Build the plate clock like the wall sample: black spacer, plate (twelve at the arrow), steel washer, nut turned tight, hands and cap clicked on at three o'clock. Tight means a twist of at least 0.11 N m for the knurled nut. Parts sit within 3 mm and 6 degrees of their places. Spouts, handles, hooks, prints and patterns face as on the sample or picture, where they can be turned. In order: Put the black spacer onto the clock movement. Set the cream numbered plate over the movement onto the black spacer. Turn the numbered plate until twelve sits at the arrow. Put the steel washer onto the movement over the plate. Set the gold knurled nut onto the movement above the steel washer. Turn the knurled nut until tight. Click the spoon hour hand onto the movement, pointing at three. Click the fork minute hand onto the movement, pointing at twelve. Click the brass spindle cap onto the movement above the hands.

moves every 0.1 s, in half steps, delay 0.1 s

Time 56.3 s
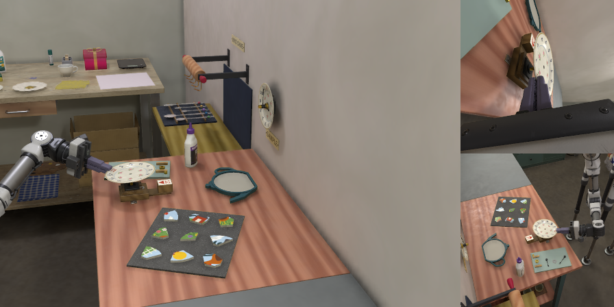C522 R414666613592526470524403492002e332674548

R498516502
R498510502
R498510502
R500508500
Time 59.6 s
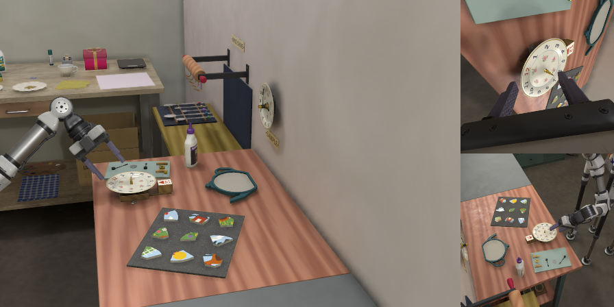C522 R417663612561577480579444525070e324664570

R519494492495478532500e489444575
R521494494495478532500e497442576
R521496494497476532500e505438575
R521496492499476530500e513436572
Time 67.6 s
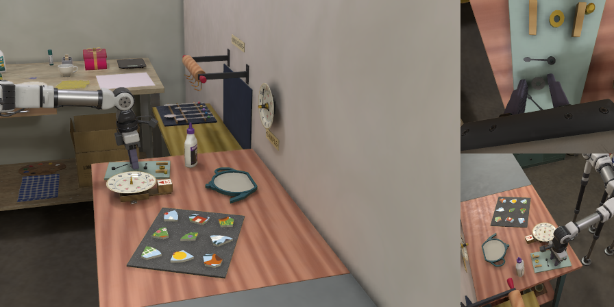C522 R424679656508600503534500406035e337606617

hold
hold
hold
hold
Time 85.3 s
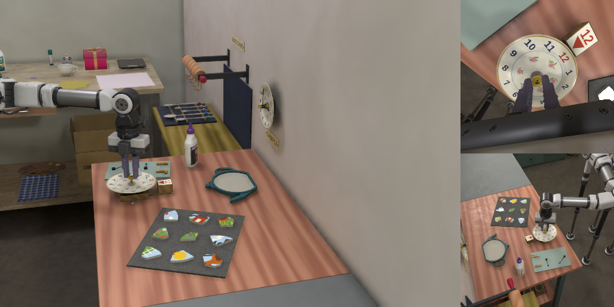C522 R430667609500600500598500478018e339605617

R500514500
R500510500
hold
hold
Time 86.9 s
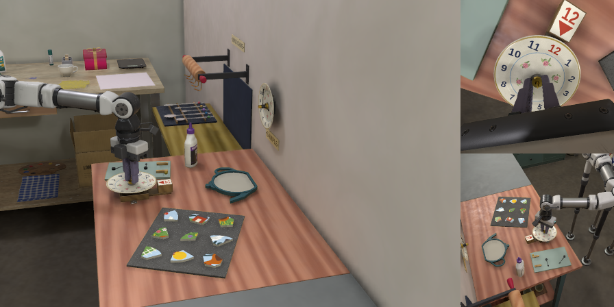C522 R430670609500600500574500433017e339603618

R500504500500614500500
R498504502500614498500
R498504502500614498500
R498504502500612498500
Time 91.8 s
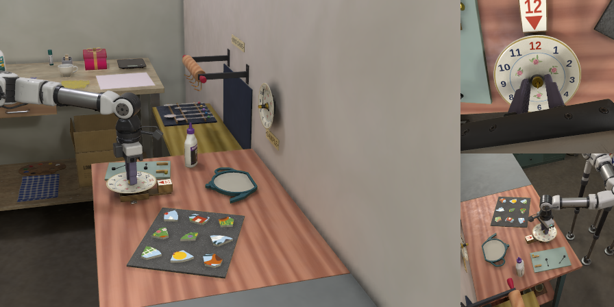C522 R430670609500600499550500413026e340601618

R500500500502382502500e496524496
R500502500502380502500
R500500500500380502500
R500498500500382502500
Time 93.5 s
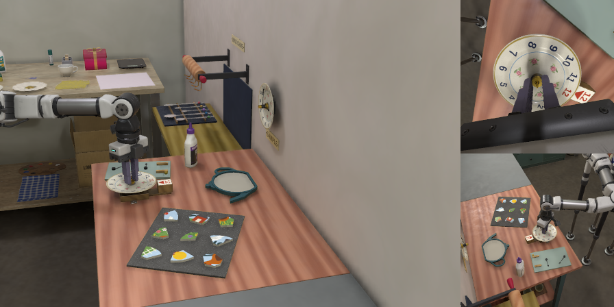C522 R430670608500600500563500578017e338614615

R502500502500506500500
R502500502502530500500
R502502502502558498500
R502502502500588498500
R502502502500608498500e501478506
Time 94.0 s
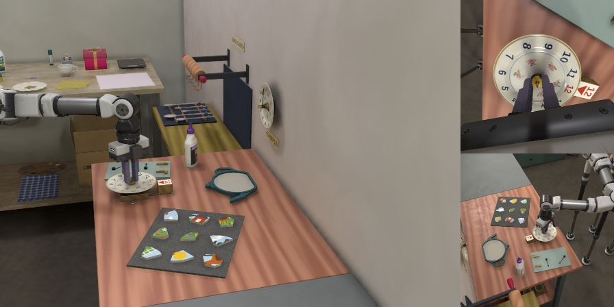C522 R430670609500600500577500564017e339612615

R502502502500618498500
R502502502500620498500
R502502502500620498500
R502502502502620496500
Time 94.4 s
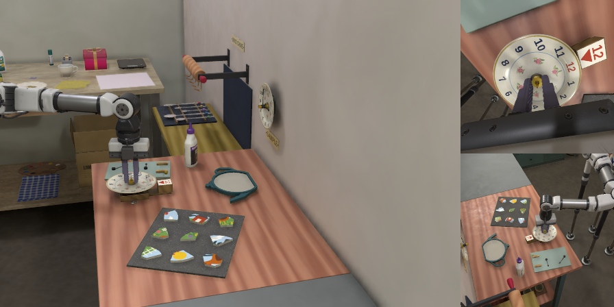C522 R430670609499600499598501482017e339605617

R502502502500620496500
R502502500500622496500
R502502500500622498500e502480504
R502502500500620498500
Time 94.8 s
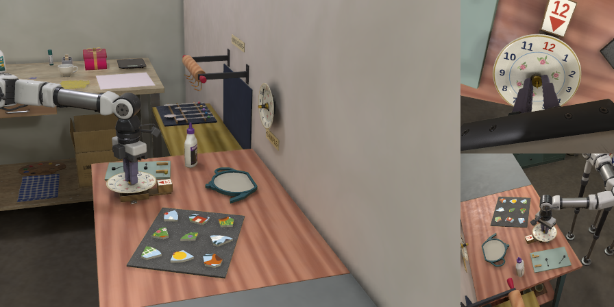C522 R430670609500600500561500421017e340601618

R502502502500620498500
R502502502500620496500
R502502502500620496500
R502502500500620498500e500486502
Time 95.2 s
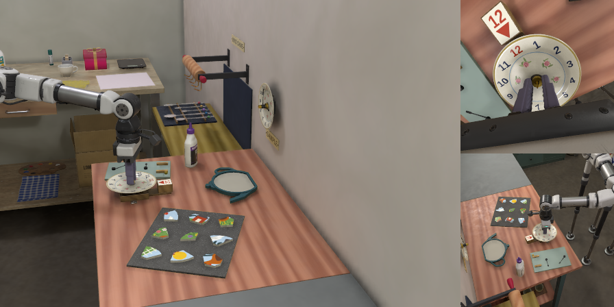C522 R430670609500600500473500404017e340596619

R502502500500620498500
R502502500500620498500
R502502502500620498500
R502502502500620498500
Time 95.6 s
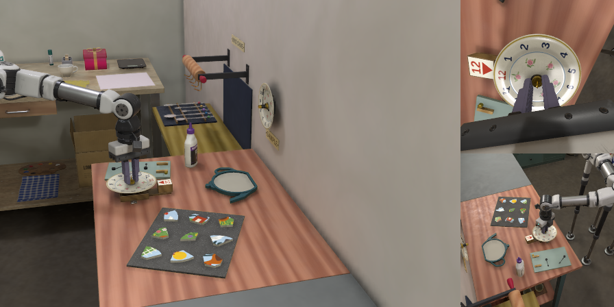C522 R430670609499600500411499455017e341593619

R502502500500620498500
R502502500500620496500e500494500
R502502500500620496500
R502502500500620496500
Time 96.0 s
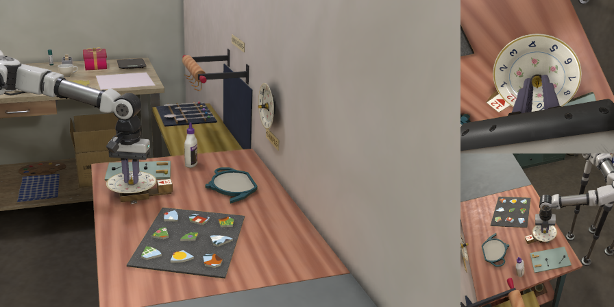C522 R430670609499600500403499526017e342591619

R502502500500620498500
R502502500500616498500
R502502500500602498500
R502502500500582498500
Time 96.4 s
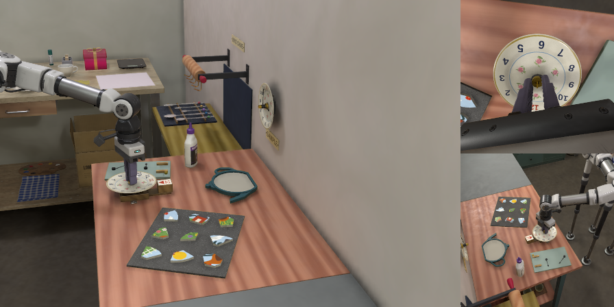C522 R430670609499600500453500588017e342588619

R502502500500548498500
hold
hold
hold
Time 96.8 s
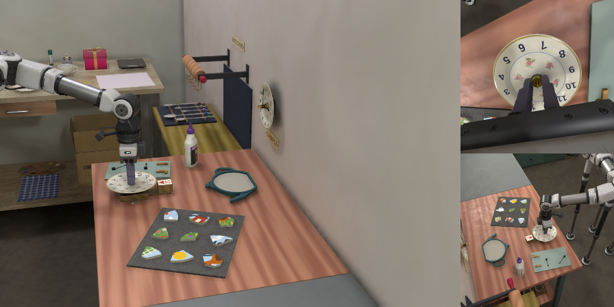C522 R430670609500600500490500600017e343587619

R502502500500500500509
hold
hold
hold
hold
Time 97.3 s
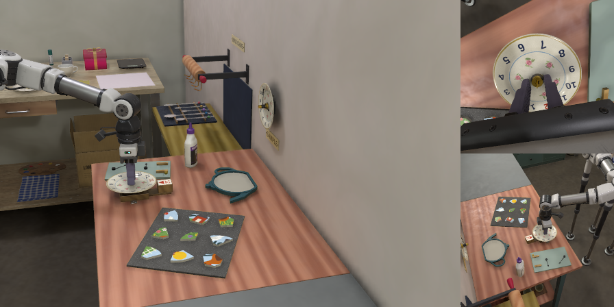C522 R430670609499600500491500600026e343587619

hold
R500500500500484500500e496512500
R500500500500456500500
R500500500500426500500
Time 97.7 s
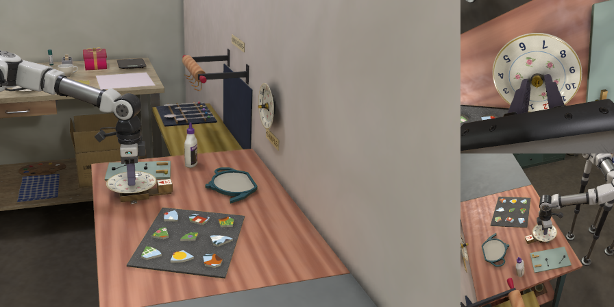C522 R430671609500600500478500597026e342589619

R500498500500400500500
R500500500500386502500
R500500500500382502500e496512500
R500500500500382502500
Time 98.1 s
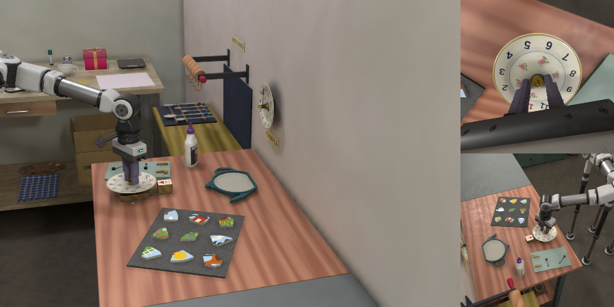C522 R430670609500600500418500557026e342590619

R500500500500382500500
R500500502500382502500e492516499
R500500500500380502500
R500500500500380502500
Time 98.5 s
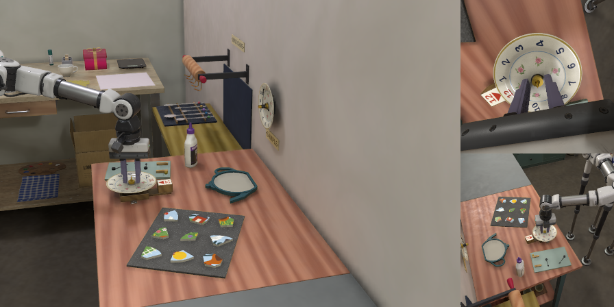C522 R430670609500600500403500478026e341593619

R500500500500382500500
R500500500500382500500e496520498
R500500500500380502500
R500500500500380502500
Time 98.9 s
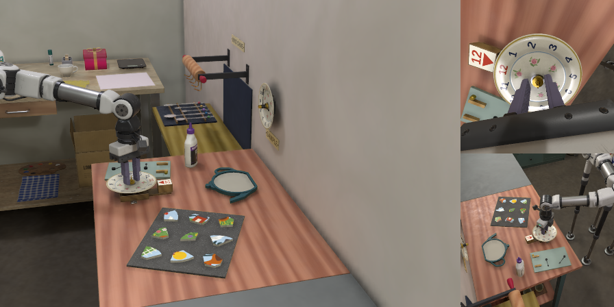C522 R430670609500600500442500419026e341595619

R500500500500382502500e494520497
R500500500500382500500
R500500500500380500500
R500500500500380502500
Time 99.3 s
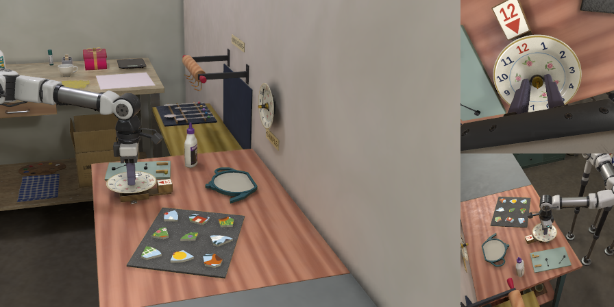C522 R430670609500600500531500405026e340600618

R500500500500382502500e498526496
R500500500500382502500
R500500500500382502500
R500500500500382502500
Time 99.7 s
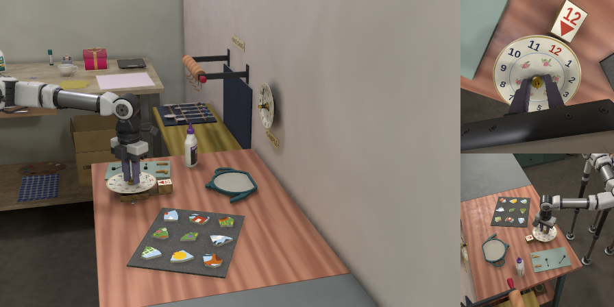C522 R430670609500600500591500459026e339604617

R500500500500380502500e497528494
R500500500500380502500
R500500500500382502500
R500500502500390502500
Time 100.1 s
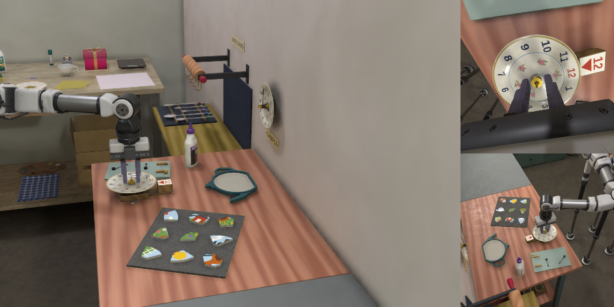C522 R430670609500600500592500539026e339610616

R500500502500406500500e499528492
R500500500500436500500
R500500498500470500500
hold
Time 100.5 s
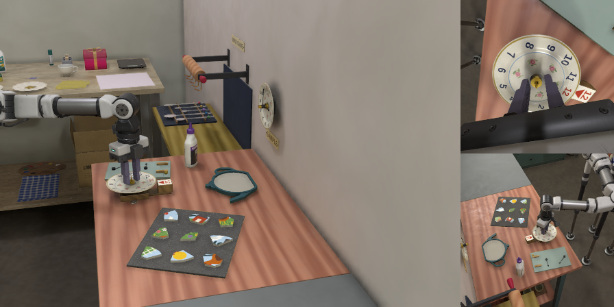C522 R430670609500600500564500577026e338614615

hold
R500500500500500502488
hold
R500500502500500500500
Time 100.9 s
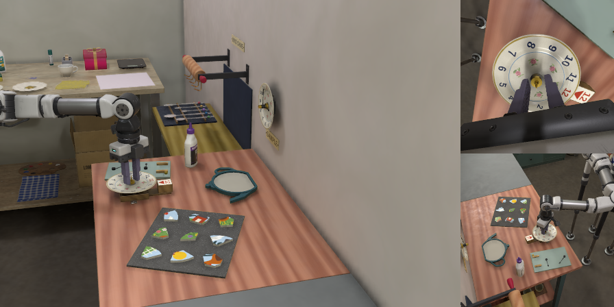C522 R430670609500600500563500577026e339614615

hold
hold
hold
R500500502502516500500
R500502502502542498500
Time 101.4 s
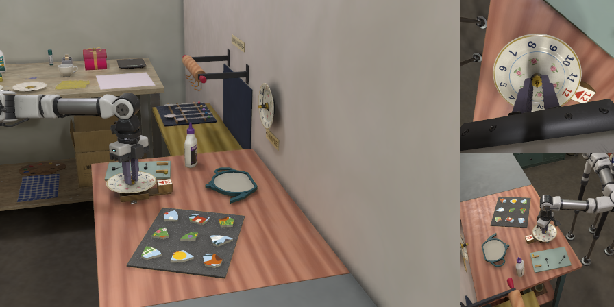C522 R430670608500600499563501577017e339614615

R502502502500574498500
R502502502500600498500
R502502502500614498500
R502502502502620498500
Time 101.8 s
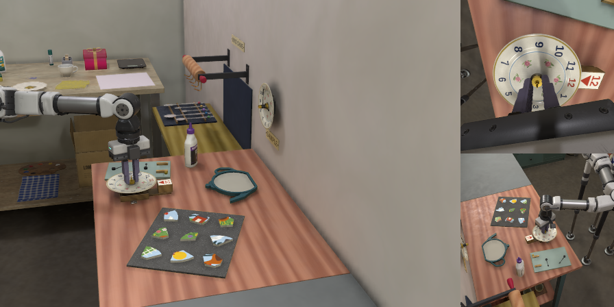C522 R430670608500600499595501533017e339608616

R502502502502620496500
R502502502500620496500
R502502502500620498500e500480504
R502502502500620498500
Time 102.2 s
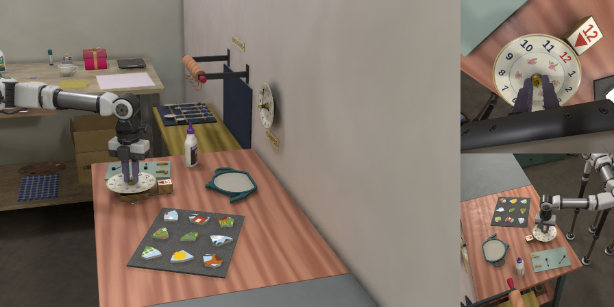C522 R430670609500600500588500453017e339603618

R502502502500620496500
R502502502500620496500
R502502502500622496500
R502502502500622498500
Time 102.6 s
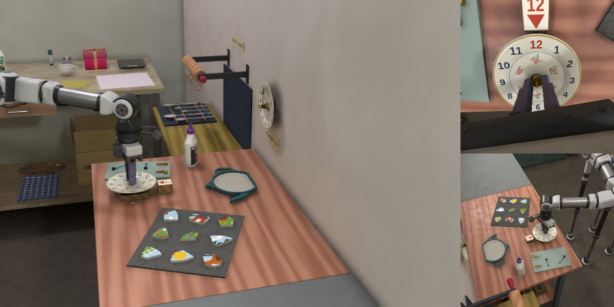C522 R430670609500600500535500406017e340600618

R502502500500620498500e502486502
R502502500500620498500
R502502500500620496500
R502502500500620498500
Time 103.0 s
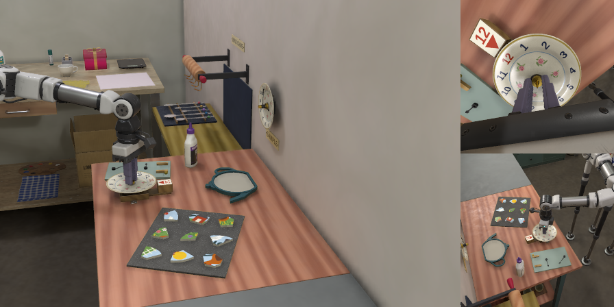C522 R430670609499600500454500411017e340596619

R502502500500620498500
R502502500500620498500
R502502500500620498500
R502502500500620498500e504494500
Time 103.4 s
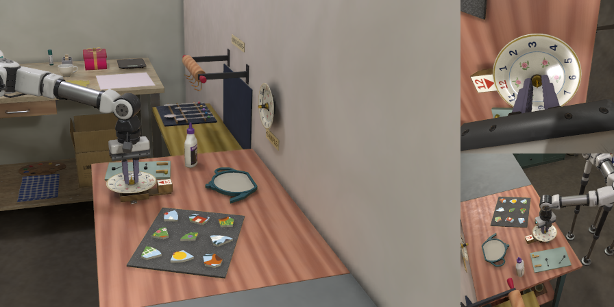C522 R430670609499600500401499485017e342591619

R502502500500618496500
R502502500500618496500
R502502500500620498500
R502502500500620498500
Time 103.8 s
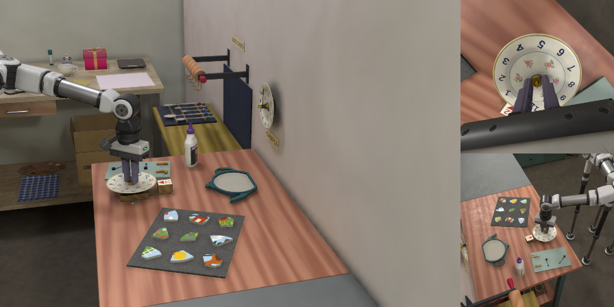C522 R430670609500600500422500563017e342589619

R502502500500610498500
R502502500500592498500
R502502500500564498500
R502502500500532498500
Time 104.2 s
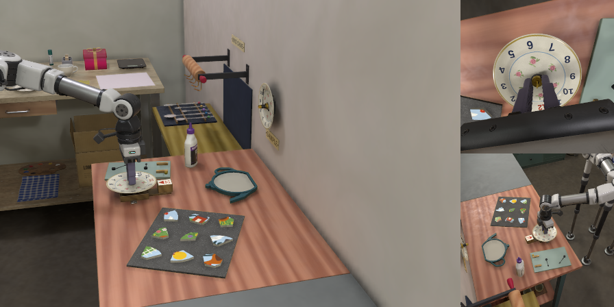C522 R430670609499600500476500597017e343587619

hold
hold
R502502500500498500509
hold
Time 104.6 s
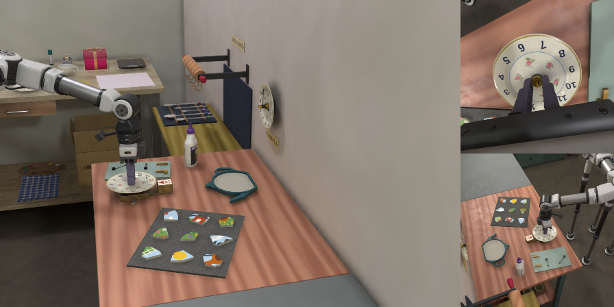C522 R430670609500600500491500600017e343587619

hold
hold
hold
hold
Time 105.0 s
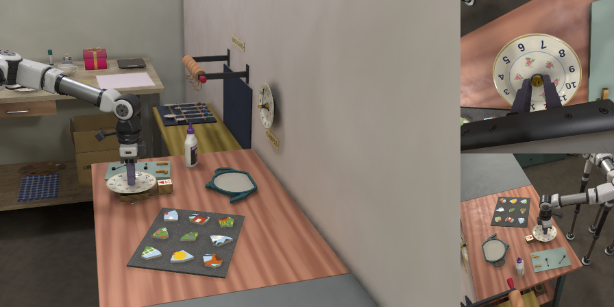C522 R430671609499600500490500600026e343587619

R500500500500496500500
R500500500500472500500e496510500
R500500500500442500500
R498500500500410500500
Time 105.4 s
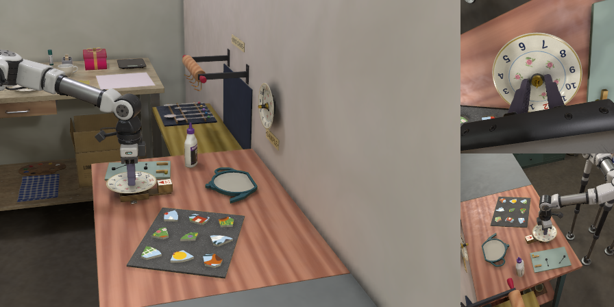C522 R430671609500600500478500598026e343588619

R498500500500392502500
R500500500500384502500e496514500
R500500500500382502500
R500500500500380500500
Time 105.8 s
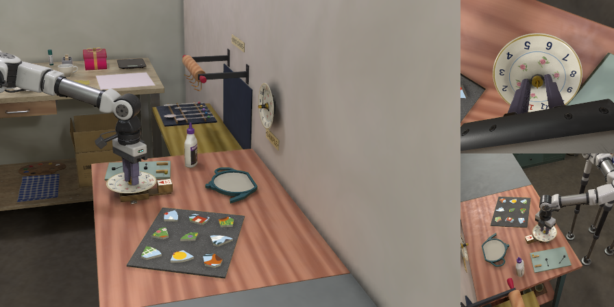C522 R430671609500600500418500557026e342590619

R500500502500380500500
R500500500500382502500e494514499
R500500500500382502500
R500500500500382502500
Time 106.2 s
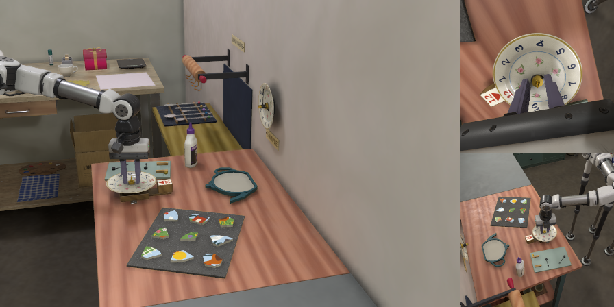C522 R430671609500600500401500488026e341592619

R500500500500380502500e496520498
R500500500500380500500
R500500500500382500500
R500500500500382502500
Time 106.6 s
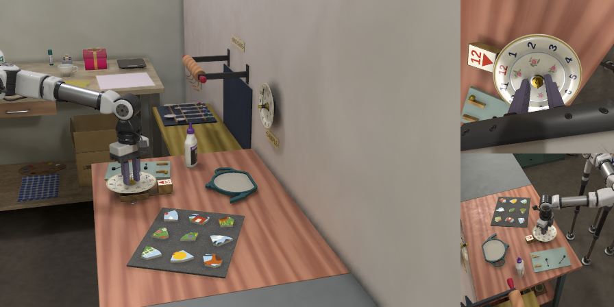C522 R430671609500600500451500413026e340596619

R500500500500380502500e498522498
R500500500500380502500
R500500502500382502500
R500498502500382502500
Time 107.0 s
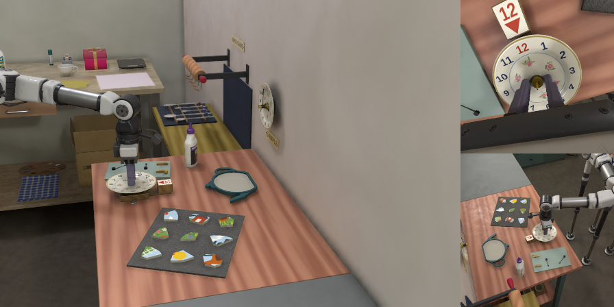C522 R430671609500600500521500402026e340599618

R500500500500382500500e492524495
R500500500500380500500
R500500500500380502500
R500500500500382502500e501528494
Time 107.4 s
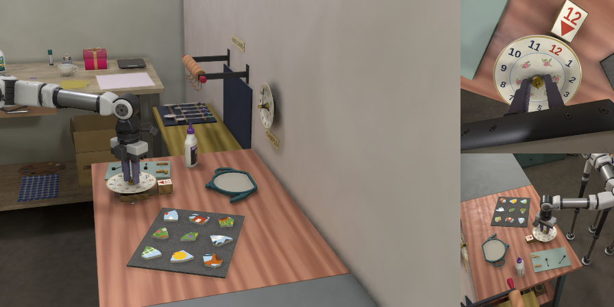C522 R430670609501600500591499459026e339604617

R500500500500382502500
R500500500500382502500
R500500500500384502500
R500500500500398502500
